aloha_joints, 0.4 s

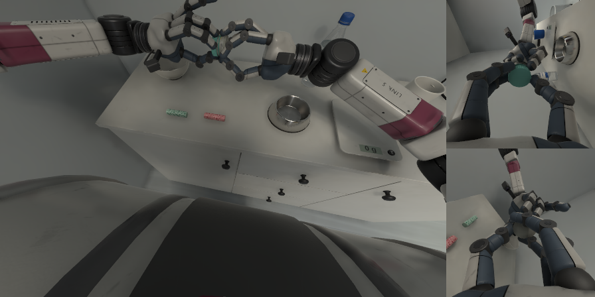R joints 86 35 114 102 145 33 134, 592 76 207, -3 100 3, 43 -2 90, 31, tips 0 -18 144, 23 -7 141, 0 30 148, -23 0 144. L joints 116 60 75 101 11 -51 -118, 599 109 213, -1 -100 2, 19 -2 -98, 34, tips 0 25 145, 23 -18 146, 0 -27 146, -23 -77 145. Torso joints 93. Camera 243 13 405, 45 9 -89, 20 -98 0
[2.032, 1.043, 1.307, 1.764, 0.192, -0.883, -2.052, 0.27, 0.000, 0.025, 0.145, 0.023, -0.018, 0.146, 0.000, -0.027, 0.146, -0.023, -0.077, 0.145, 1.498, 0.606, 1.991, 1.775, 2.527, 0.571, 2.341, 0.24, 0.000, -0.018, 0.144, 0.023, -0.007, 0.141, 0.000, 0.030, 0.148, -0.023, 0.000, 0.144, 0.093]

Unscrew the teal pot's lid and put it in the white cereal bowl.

[2.045, 1.041, 1.297, 1.756, 0.179, -0.876, -2.034, 0.29, 0.000, 0.026, 0.145, 0.023, -0.019, 0.146, 0.000, -0.028, 0.146, -0.023, -0.076, 0.145, 1.500, 0.607, 1.990, 1.777, 2.526, 0.569, 2.343, 0.13, 0.000, -0.015, 0.142, 0.023, 0.005, 0.148, 0.000, 0.010, 0.143, -0.023, 0.013, 0.149, 0.093]
